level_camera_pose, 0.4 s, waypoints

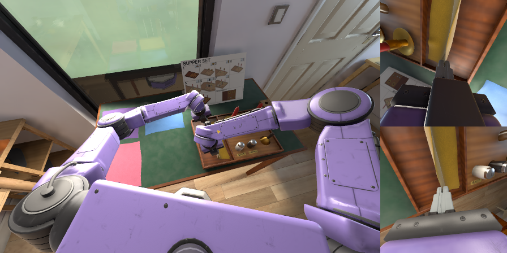R 132 615 241, 36 93 8, 91 -36 19, 2. L 93 615 417, 36 93 8, -91 37 -20, 2. Base. Head 10 58. Camera 689, 0 85 53, 100 0 0
R533654310536593508591464519002 L523654354536593508409537480002 B500500500 E500500

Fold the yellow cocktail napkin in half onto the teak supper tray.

R528659309538592508590461519003 L518659353539592508410540481003
